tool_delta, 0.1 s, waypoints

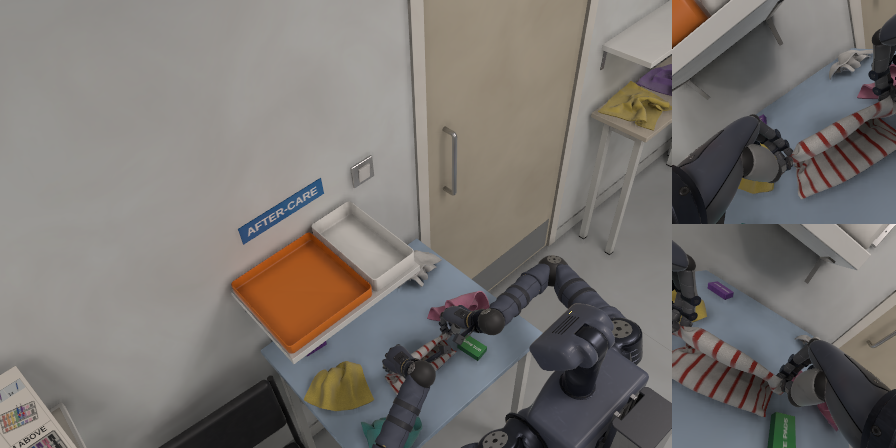R 134 1635 1092, -20 98 7, -57 -17 80, 0, tips 10 48 120, 19 54 125, 3 59 127, -13 49 122, -27 51 109. L -9 1635 990, 0 98 21, 57 18 -80, 0, tips 15 -42 124, 21 -55 126, 4 -53 125, -12 -49 121, -28 -51 110. Base. Camera 1763, -9 71 70, 99 13 0

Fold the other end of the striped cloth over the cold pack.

R497458533500500500500t509523487i501481491m502486493r500501500l500500500 L495543533499500500501t500498500i499503499m501500500r500499500l501501500 B499500500
